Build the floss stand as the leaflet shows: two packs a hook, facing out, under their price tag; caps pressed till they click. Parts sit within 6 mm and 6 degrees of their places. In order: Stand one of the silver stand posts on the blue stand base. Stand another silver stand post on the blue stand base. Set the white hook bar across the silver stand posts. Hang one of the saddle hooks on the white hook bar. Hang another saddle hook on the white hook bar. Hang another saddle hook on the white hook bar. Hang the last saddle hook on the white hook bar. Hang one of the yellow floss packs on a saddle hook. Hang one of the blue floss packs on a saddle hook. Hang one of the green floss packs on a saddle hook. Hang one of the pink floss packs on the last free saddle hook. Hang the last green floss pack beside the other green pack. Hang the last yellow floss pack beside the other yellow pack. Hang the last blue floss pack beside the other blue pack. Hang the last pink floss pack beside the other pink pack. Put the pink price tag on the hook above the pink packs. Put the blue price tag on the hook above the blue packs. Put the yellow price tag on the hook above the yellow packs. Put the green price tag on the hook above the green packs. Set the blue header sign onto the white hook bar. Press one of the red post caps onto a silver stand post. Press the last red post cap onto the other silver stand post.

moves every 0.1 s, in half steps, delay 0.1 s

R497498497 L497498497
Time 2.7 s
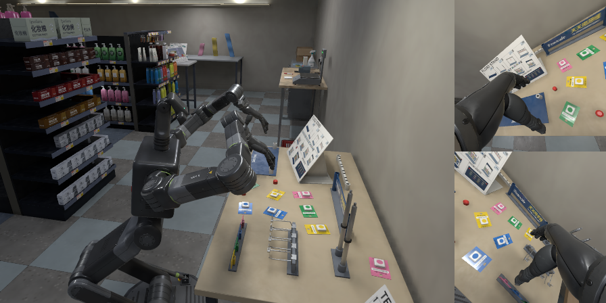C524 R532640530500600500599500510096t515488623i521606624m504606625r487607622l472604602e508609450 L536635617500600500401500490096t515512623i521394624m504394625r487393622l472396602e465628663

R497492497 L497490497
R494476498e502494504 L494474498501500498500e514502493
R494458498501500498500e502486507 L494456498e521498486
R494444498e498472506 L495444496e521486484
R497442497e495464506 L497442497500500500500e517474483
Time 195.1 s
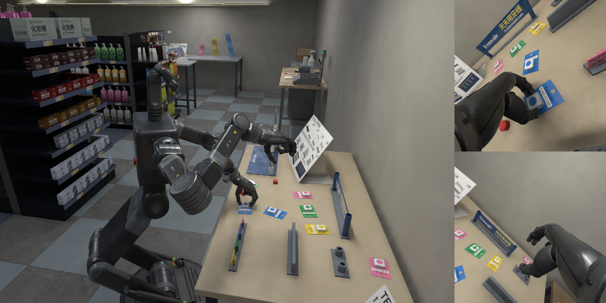C524 R553619507542590506590457513053t515513625i524581626m507581625r490540566l479539559e475616436 L524703556500600500401500510035t515479624i523429626m507429625r490460560l479461554e481657637

L499448504r500499497l500499498
L502420517489504504500
L502410535478508511500
L506422562463516516500
L509446580452520520500r500499499l500499499
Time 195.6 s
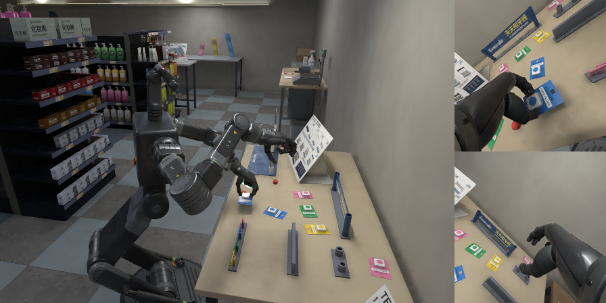C524 R553620506542590507590457513053t515513625i524581626m507581625r490540566l479539559e475616436 L524689559497600493401498513035t515479624i523429626m507429625r490459557l478460552e482651643

L511462591444520521500
L511468594439518520500
L510474596436512515500
L510484596436504509500
L508492597435496504500
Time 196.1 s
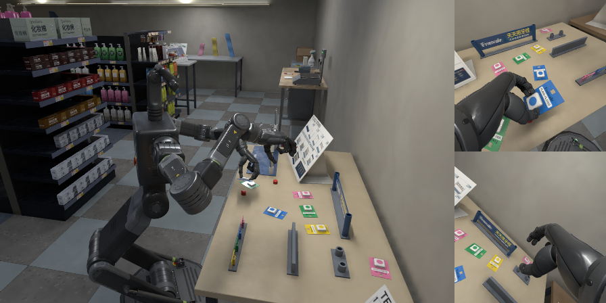C524 R553619507542590506590457513053t515513625i524581626m507581625r490540566l479539559e475616436 L526678579478584450405493531035t515479624i523429626m507429625r490458556l478459551e464657669

L507500596435490501500
L505506595436482499500
L504510593439476496500
L502510592443470494500
L501510591445464494500
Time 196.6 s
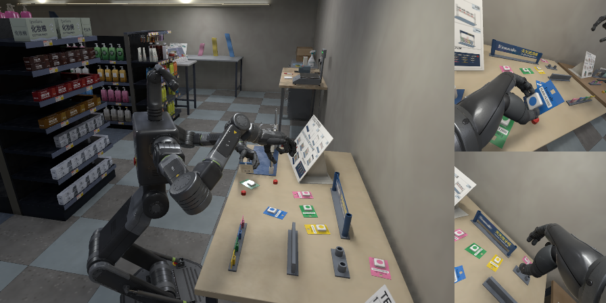C524 R553619507542590507590457513053t515513625i524581626m507581625r490540566l479539559e475617436 L528676601486545412402509520035t515479624i523429626m507429625r490458556l478459551e439671677

L499508587451456494500e411556479
L497508583458450494500
L498508578464446494500
L497508573467444493500
L497512570470442496500
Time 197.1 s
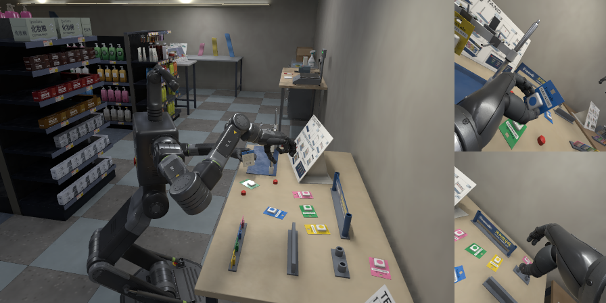C524 R552619507542590507590457513053t515513625i524581626m507581625r490540566l479539559e475617436 L529676623525507404404516476035t515479624i523429626m507429625r490458556l478459551e417685671

L497514570476440498500
L498518568480438502500
L498522566485436503500
L499526561489436507500
L502528558492436509500e488516464
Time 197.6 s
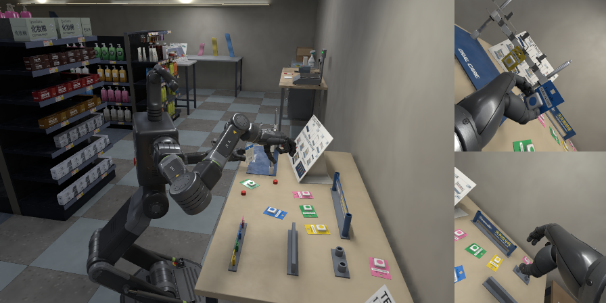C524 R552619507542590507590457513053t515513625i524581626m507581625r490540566l479539559e475617436 L530680643571490430431508428035t515479624i523429626m507429625r490458556l478459551e403695657

L505526553495440509500e502518460
L505528548497444510500e514522452
L504522537498456509500
L504514524498468506500
L503506513
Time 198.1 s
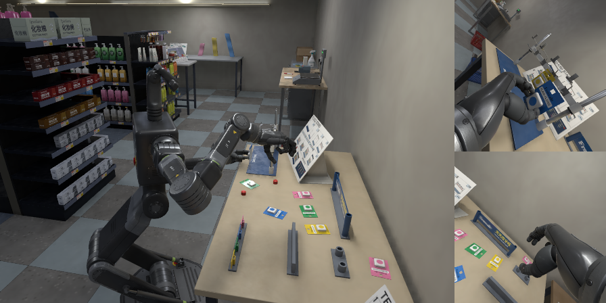C524 R552619507542590506590457513053t515513625i524581626m507581625r490540566l479539559e475617436 L531687658596496473473501404035t515479624i523429626m507429625r490458556l478459551e402699648

hold
hold
hold
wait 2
L503500500500498500500
hold
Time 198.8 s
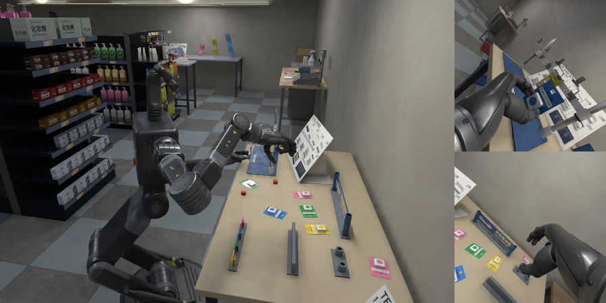C524 R552619507542590506590457513053t515513625i524581626m507581625r490540566l479539559e475617436 L532688660598497480480500402035t515479624i523429626m507429625r490458556l478459551e404700646

hold
hold
L512486502498500499500
L521474499498500496500
L527468499498498496500
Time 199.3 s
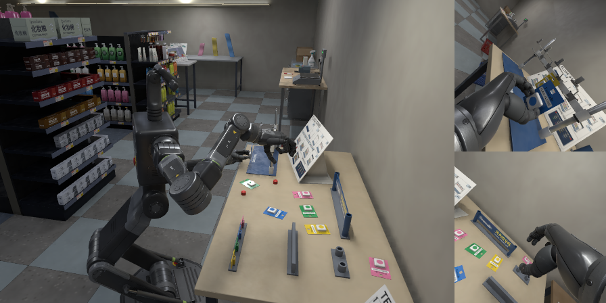C524 R552619507542590506590457513053t515513625i524581626m507581625r490540566l479539559e475617436 L533686659598496481481500402035t515479624i523429626m507429625r490458556l478459551e405700645

L527472499498498496500
L524484499
L523498498
L523504498
L524504496
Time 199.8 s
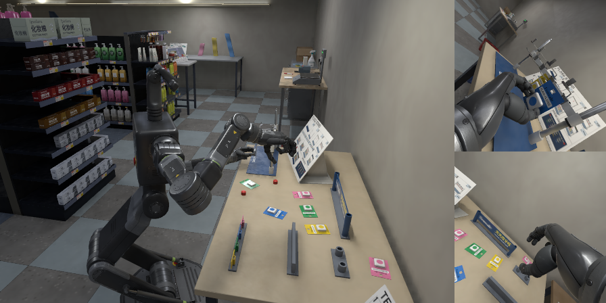C524 R552619507542590506590457513053t515513625i524581626m507581625r490540566l479539559e475617436 L540682659598493482482500402035t515479624i523429626m507429625r490458556l478459551e412700645

L524504496
L527504496m499506499r499499500
L531502497
L535498495
L535496495
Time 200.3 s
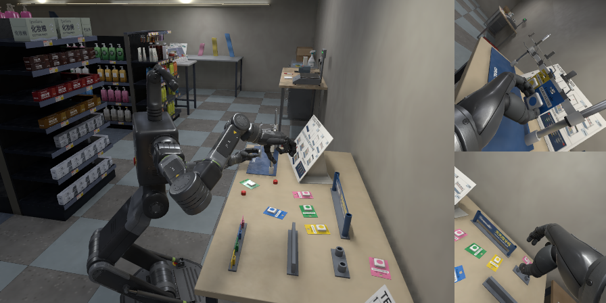C524 R552619507542590506590457513053t515513625i524581626m507581625r490540566l479539559e475617436 L547683657598493482482500402035t515479624i523429626m506429626r490457556l478459551e419700643

L535496495
L532500495
L527502496
L515502497
hold
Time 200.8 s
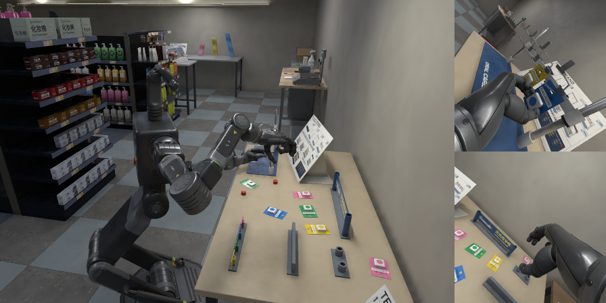C524 R552619507542590506590457513053t515513625i524581626m507581625r490540566l479539559e475616436 L555683656598493482482500402035t515479624i523429626m506429626r490457556l478459551e427699641

hold
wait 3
L498498506
hold
L497500503
hold
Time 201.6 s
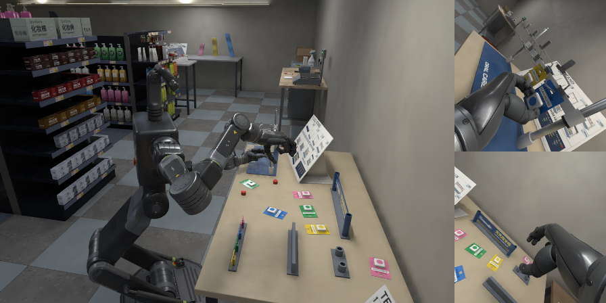C524 R552619507542590506590457513053t515513625i524581626m507581625r490540566l479539559e475616436 L555683656598493482482500402035t515479624i523429626m506429626r490457556l478459551e428699641

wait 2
Lt500494499i500503499m500503499
Lt499500500i500501500m500501500
Lt500501500i500499500m500499500
Lt500501500i500498500m500498500
Lt501501500i500497500m500497500
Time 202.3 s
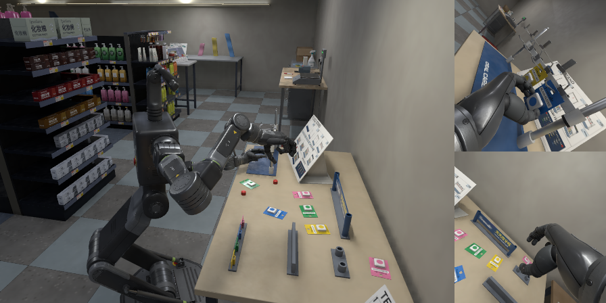C524 R552619507542590506590457513053t515513625i524581626m507581625r490540566l479539559e475616436 L555683656598493482482500402038t515481624i524428626m506428626r490457556l478459551e428699641

Lt500502500i500497500m500497500
Lt500507500i500492500m500492500r500501502l500501503
Lt500506500r500502506
Lt500504500r500501505l501502506
Ll501501503
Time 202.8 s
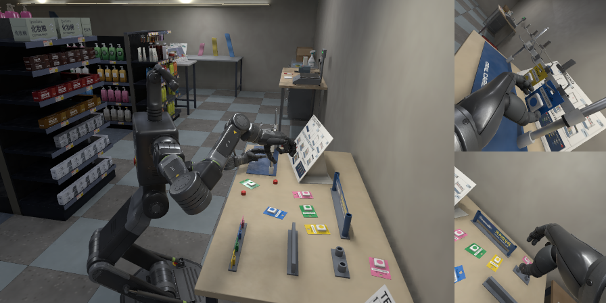C524 R552619507542590506590457513053t515513625i524581626m507581625r490540566l479539559e475616436 L555683656598493482482500402051t515486624i524420626m506420626r490458558l478459553e428699641

Lr500500502
Lr500500502l500500502
L483500505m500500499
L456502510r500500502
L433504515r500500502l501500502
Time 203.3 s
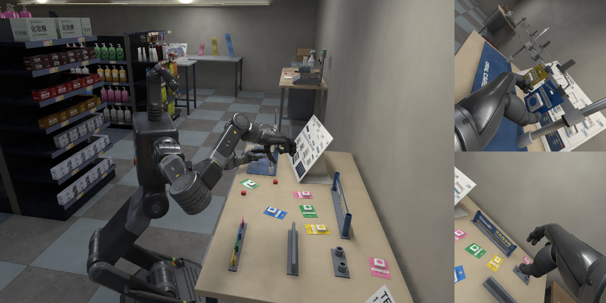C524 R553619507542590506590457513053t515513625i524581626m507581625r490540566l479539559e475616436 L554683656598493482482500402054t515488624i524419626m506419626r490459563l478461557e427700641

L422504516
L419504517
L418504518r500501501l500500501
L411504502507506498500
L402504474517516498500
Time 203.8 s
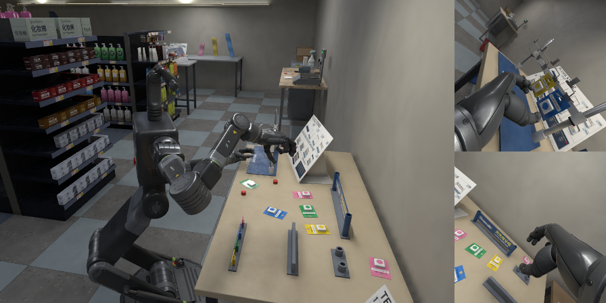C524 R552619507542590506590457513053t515513625i524581626m507581625r490540566l479539559e475617436 L535684659598494482482500402054t515488624i524419626m506419625r490459565l479461559e408700645

L409504454523522498500e396488485
L432502450521522496500
L450502451521522496500
L460500454520522498500
L451500447524524499500e446468531
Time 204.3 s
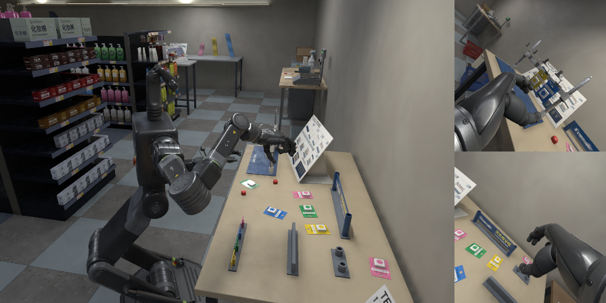C524 R552619507542590507589457513053t515513625i524581626m507581625r490540566l479539559e475617436 L515685648594497465466517407054t515487624i524419626m506419625r490460566l478461560e385697642

L433500427531532497500e442438590
L420500411538540495500
L420498409542544493500
L430498415546546491500
L444498426550548489500
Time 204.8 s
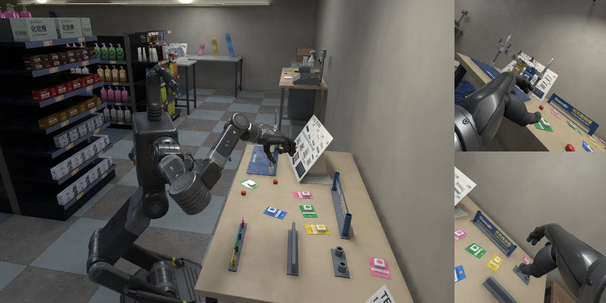C524 R552619507542590506589457513053t515513625i524581626m507581625r490540566l479539559e475617436 L497686628580508441443542429054t515487624i524419626m506419625r490460566l478461560e373683661

L464498442550546486500
L482498459548546485500
L496498473548546482500
L508498484548546480500
L516498490548546480500
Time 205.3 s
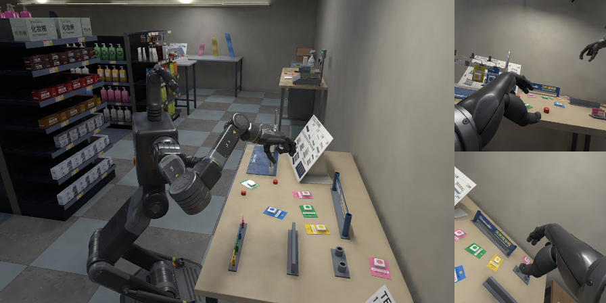C524 R552619507542590506590457513053t515513625i524581626m507581625r490540566l479539559e475617436 L487687613554531422431569479054t515487624i524419626m506419625r490460566l478461560e383665684

L518498491548544480500
L518496491548544480500
L516496487548546480500
L517496486548546480500
L517498486545546480500
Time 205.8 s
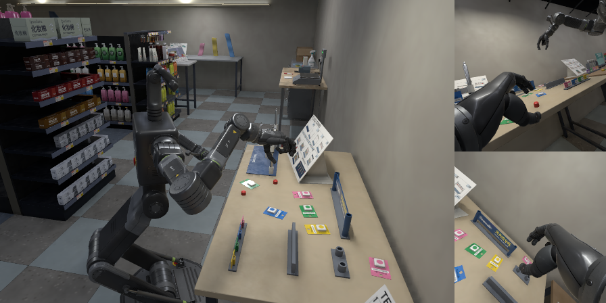C524 R552619507542590506589457513053t515513625i524581626m507581625r490540566l479539559e475617436 L490688609531556423447577535054t515487624i524419626m506419625r490460566l478461560e403654694

L517498483542548480500
L515498481542550480500
L514498480542550480500
L512500482541550479500
L514500480541552479500
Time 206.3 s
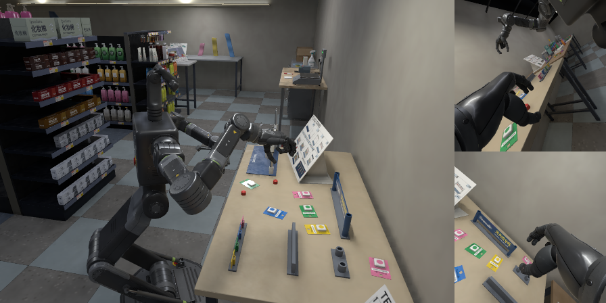C524 R552619507542590506590457513053t515513625i524581626m507581625r490540566l479539559e475617436 L493688605514579440484562577054t515487624i524419626m506419625r490460566l478461560e424646695

L520500482539552480500
L535498485540552483500
L556500492537552486500
L578502499537554489500
L600502507536556494500
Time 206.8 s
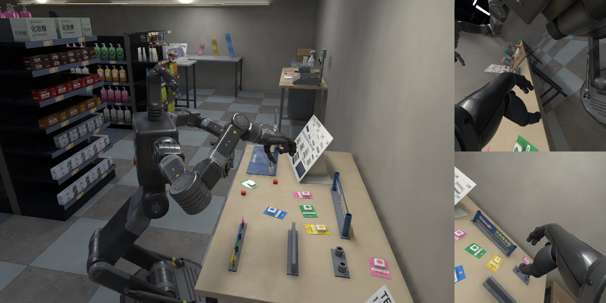C524 R552619507542590506590457513053t515513625i524581626m507581625r490540566l479539559e475617436 L500689602506594466532531590054t515487624i524419626m506419625r490460566l478461560e450639687

L612500512535554495500
L611500513531548497500
L601502513528542497500
L579502511523534498500
L556500507517524498500
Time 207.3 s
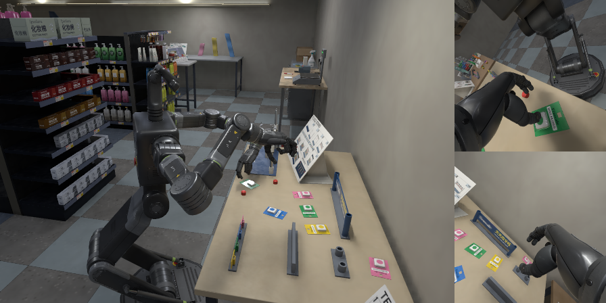C524 R553620507542590506590457512053t515513625i524581626m507581625r490540566l479539559e475617436 L527691606500600493570505572054t515487624i524419626m506419625r490460566l478461560e480632659

L529500506508512499500
hold
hold
hold
hold
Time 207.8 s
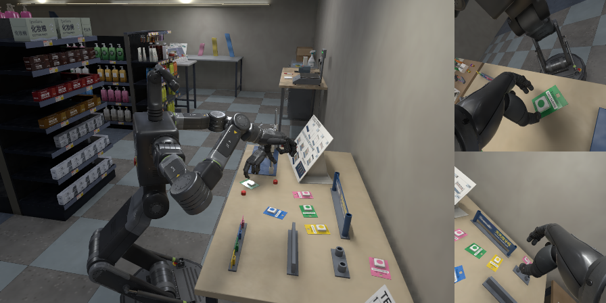C524 R553619507542590506590457513053t515513625i524581626m507581625r490540566l479539559e475616436 L535691607499600500577500563054t515487624i524419626m506419625r490460566l478461560e486631646

hold
hold
L497496497
hold
hold
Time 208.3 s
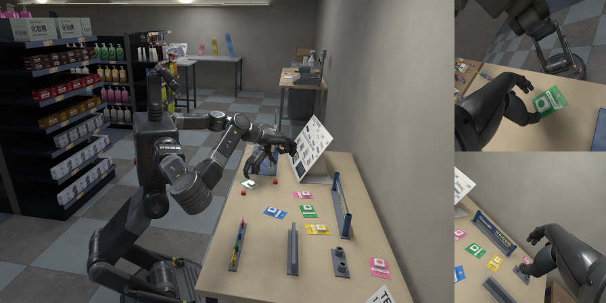C524 R553620507542590506590457513053t515513625i524581626m507581625r490540566l479539559e475616436 L535691607500600500577500564054t515487624i524419626m506419625r490460566l478461560e486631646

hold
L496518502
L494536501498500499500
L494542501
L496536502
L496532502
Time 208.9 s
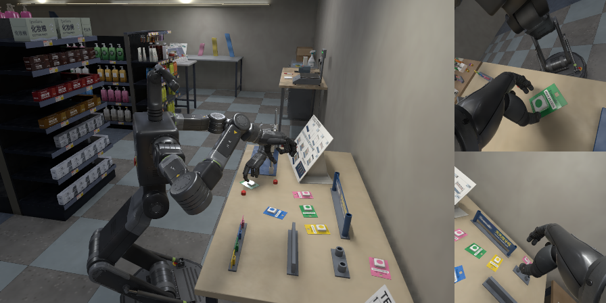C524 R553620507542590506590457513053t515513625i524581626m507581625r490540566l479539559e475616436 L534696607500600500577500564054t515487624i524419626m506419625r490460566l478461560e486634645

L497530500
L499518502
L499506502
hold
hold
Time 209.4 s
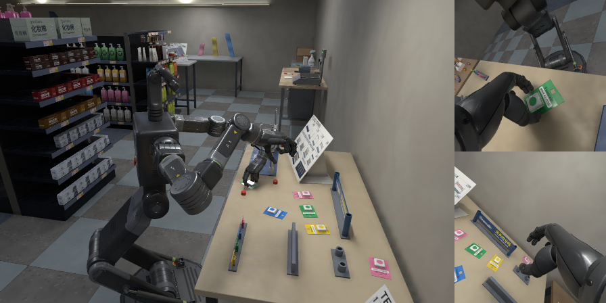C524 R553620507542590506590457513053t515513625i524581626m507581625r490540566l479539559e475616436 L534703607500600500577500564054t515487624i524419626m506419625r490460566l478461560e486637644

L497498500t500497500i500503500m500502500
Lt500495500i500505500m500505500
Lt500495500
Lt500496500i500505500m500504500
Lt500496500i500506500m500504500
Lt500496500i500506500m500504501
Lt500496500i500506500m500504500
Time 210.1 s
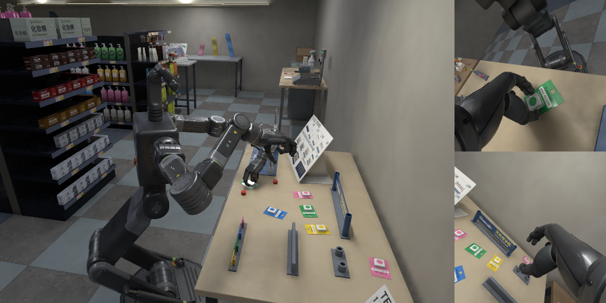C524 R553620507542590506590457513053t515513625i524581626m507581625r490540566l479539559e475616436 L534703607500600500577500564041t515482624i524426626m506425625r490460566l478461560e486637644

Lt500501500i500501500m500505500
Lm500506500
Lt500497500i500503500m500501500
Lt500491499i500505499m500500499r500500499l500500499
Lt501486497i499507498m500502498r500500497l501500497
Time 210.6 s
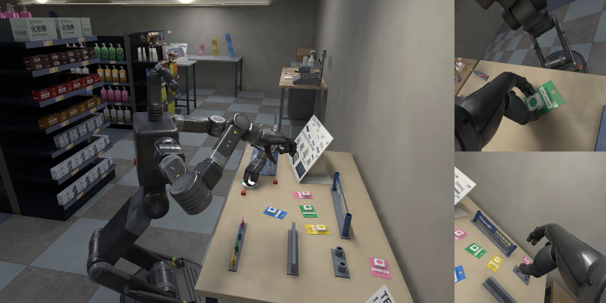C524 R553620507542590506590457513053t515513625i524581626m507581625r490540566l479539559e475616436 L534703607500600500577500564038t515482625i524430626m506429626r490460566l478461560e486637644

Lt501486497i499507498m500504498
Lm500506499r500500497
Lt501488498i499508499r500500497l501499497
hold
Lr500500497
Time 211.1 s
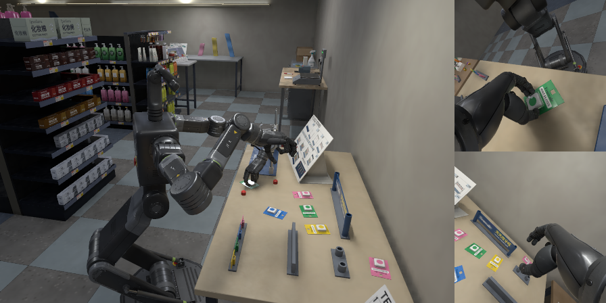C524 R553620507542590506590457513053t515513625i524581626m507581625r490540566l479539559e475616436 L534703607500600500577500564035t515479624i524430626m506429625r490460562l479460556e486637644

Lr500499497l500500498
L499484502
L499458502m500505498r500499497l500500498
L486428499494496501500
L462406490487492503500
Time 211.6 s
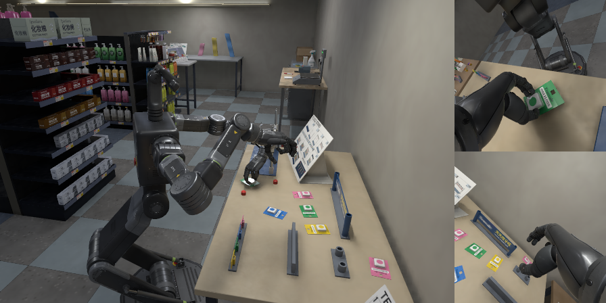C524 R553620507542590506590457513053t515513625i524581626m507581625r490540566l479539559e475616436 L534698607500600499577500564035t515480624i524430626m506429625r490459558l479460553e486635645

L431408483475484505500r500499499l500499499e457468597
L402422474462476508500
L396444482454468512500
L411458502447464514500t502488498r500499499l500499499
L447474534446458515500
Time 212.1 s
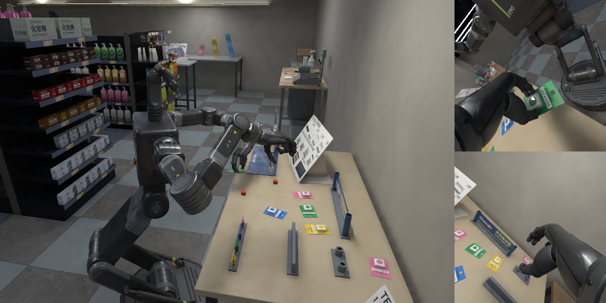C524 R553619507542590507590457513053t515513625i524581626m507581625r490540566l479539559e475616436 L515679601498596472563523574035t515480624i524430626m506429625r490458557l478459551e473631669

L481490562448454517500
R499498502 L504502578449454518500
L513506583449454518500
L512506580449454518500
L511506579452454518500
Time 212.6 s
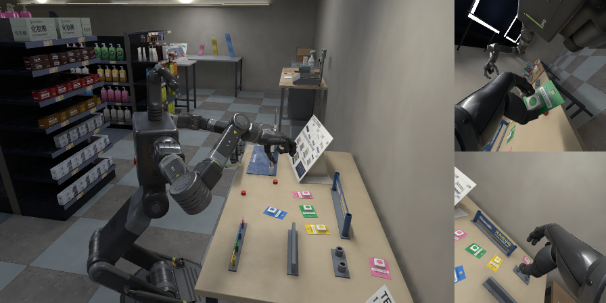C524 R553620507542590507590457513053t515513625i524581626m507581625r490540566l479539559e475617436 L512676616505574433527564572035t515480624i524430626m506430625r490457556l478458551e450644686

L509506577452454518500
L509506577452454518500
L509506577452454518500
L511506579452454518500
L511506579452456518500
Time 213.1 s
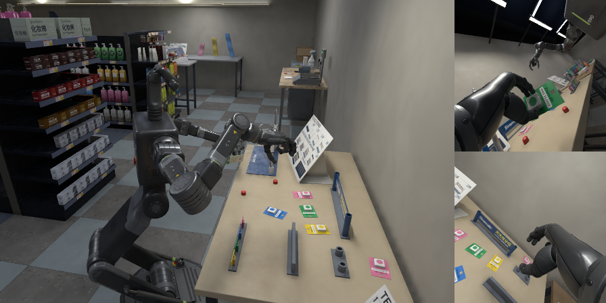C524 R552619507542590507590457513053t515513625i524581626m507581625r490540566l479539559e475617436 L516676635528543414491590542035t515480624i524430626m506430625r490457556l478458551e433655690

L511506581451456519500
L511504584451458522500
L512504587451460522500
L513504585451460525500
L511504584450462526500e460508501
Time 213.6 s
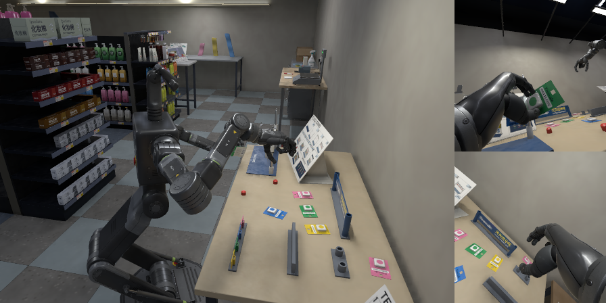C524 R552619507542590506590457513053t515513625i524581626m507581625r490540566l479539559e475617436 L520677657555514417466594493035t515480624i524430626m506430625r490457556l478458551e420662689

L511500581449462528500
L512502580449462528500
L511500579449462528500
L512500580449462528500
L512498580450462526500
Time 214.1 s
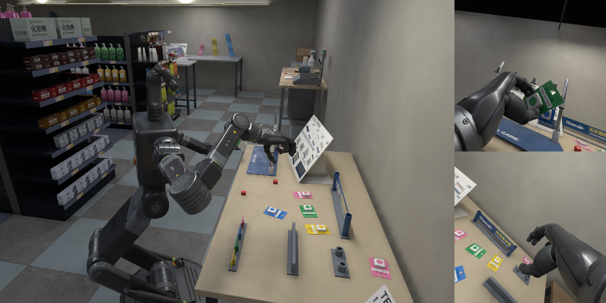C524 R552619507542590506590457513053t515513625i524581626m507581625r490540566l479539559e475617436 L523677679578497438457569442035t515480624i524430626m506430625r490457556l478458551e410663690

L515498582450462526500
L526506586450464526500e488504498
L541518595449468525500e514514493
L558530599452472520500e541526485
L571538599456476516500e567532478
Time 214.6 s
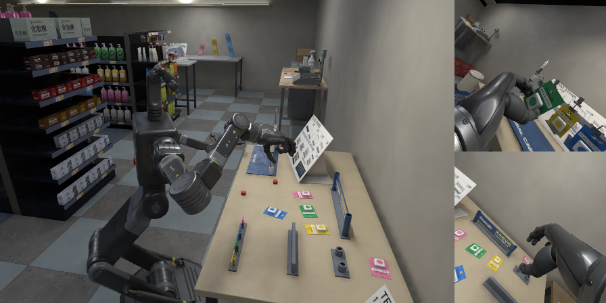C524 R552619507542590506589457513053t515513625i524581626m507581625r490540566l479539559e475617436 L530679703594495467469526409035t515480624i524430626m506430625r490457556l478458551e406664689

L570540588464480512500
L558534568472486508500
L538522542482490506500t500488498m500504499
L520508519
hold
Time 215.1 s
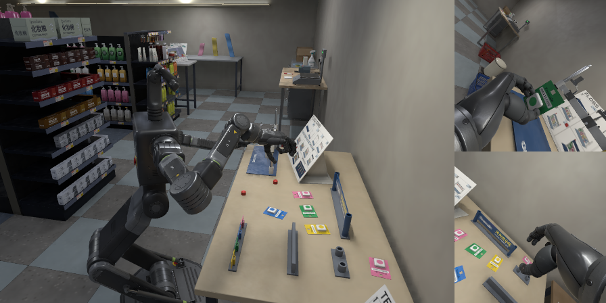C524 R553619507542590506590457513053t515513625i524581626m507581625r490540566l479539559e475617436 L543688721598496480480500402035t515480624i524430626m506429625r490457556l478458551e421670684

hold
hold
hold
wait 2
L503498500
hold
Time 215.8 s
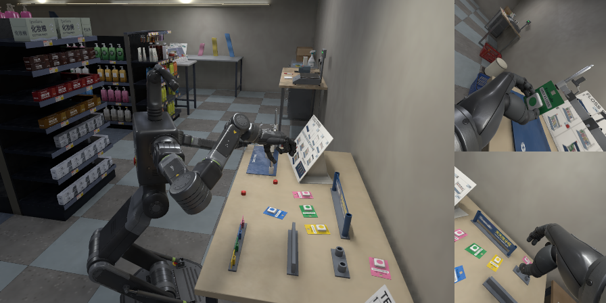C524 R552619507542590506590457513053t515513625i524581626m507581625r490540566l479539559e475617436 L544688721598496481481500402035t515480624i524430626m506429625r490457556l478458551e422670684

hold
hold
L508486499498500499500
L518472497497498497500
L525466495495496496500
L525472495t502488498i500508498
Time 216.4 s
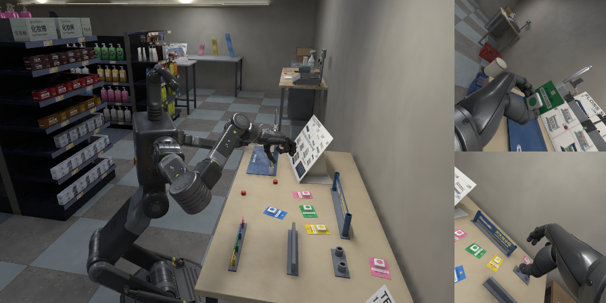C524 R552619507542590506590457513053t515513625i524581626m507581625r490540566l479539559e475617436 L546685721598495481481499402035t514480624i524430626m506429625r490457556l478458551e424670683

L524484496497498497500
L524494496
L522504495
L522504495
L522506495
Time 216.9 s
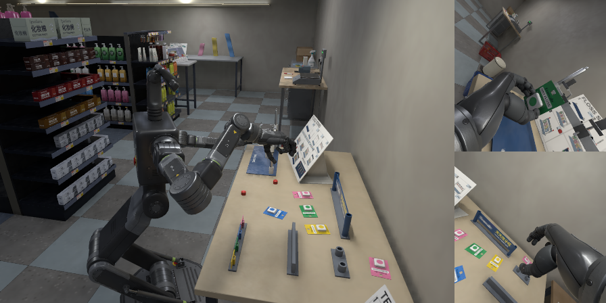C524 R552619507542590506590457513053t515513625i524581626m507581625r490540566l479539559e475617436 L552682720598493483483497402035t515480624i525430626m507429625r490457556l478458551e429671681

L527502496
L531500494
L535498492
L536496491
L536496494
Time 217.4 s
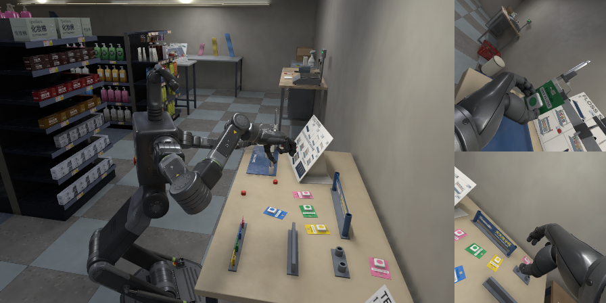C524 R552619507542590506590457513053t515513625i524581626m507581625r490540566l479539559e475617436 L560683718598493483483497402035t515480624i525430626m507429625r490457556l478458551e438671678

L531500494t503488498m499504499
L525500495
L514500499
hold
hold
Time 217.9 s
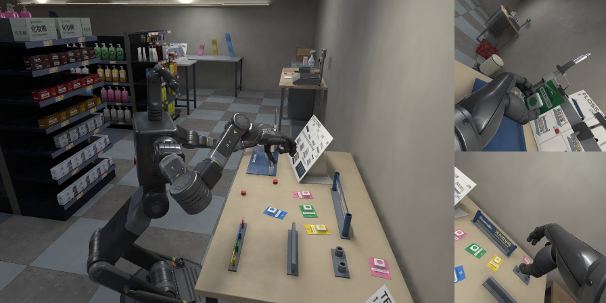C524 R553620507542590506590457513053t515513625i524581626m507581625r490540566l479539559e475617436 L567683717598493483483497402035t516480624i525430626m506430625r490457556l478458551e446669675

hold
hold
hold
L496498502
hold
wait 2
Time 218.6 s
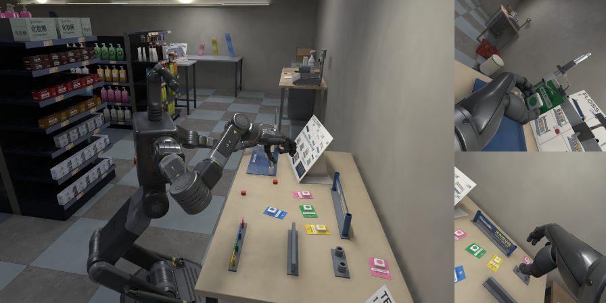C524 R553619507542590506590457513053t515513625i524581626m507581625r490540566l479539559e475617436 L567683717598493483483497402035t516480624i525430626m506430625r490457556l478458551e446669675

Lt500490498i499506498m500503499
Lt500497500i500502500m500501500
Lt500501500i500499500m500499500
Lt500501500i500499500m500499500
Lt501502500i500498500m500498500
Lt501502500i500498500m500497500
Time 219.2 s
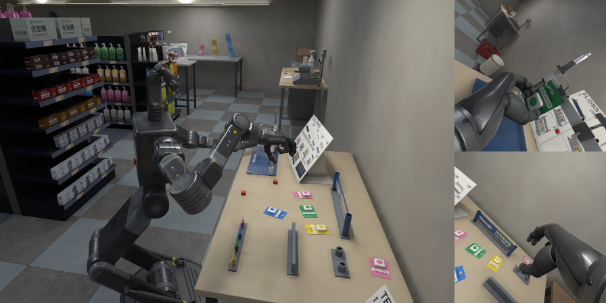C524 R553619507542590506590457513053t515513625i524581626m507581625r490540566l479539559e475617436 L567683717598493483483497401039t516482624i525429626m506428625r490457556l478458551e446669675

Lt500505500i500493500m500494500r500501502l500501501
Lt499506500i499491500m500492500r500503503
Lt499503500r500502506l501502505
Lt499501500r500501504l501501504
Lr500500503l501501506
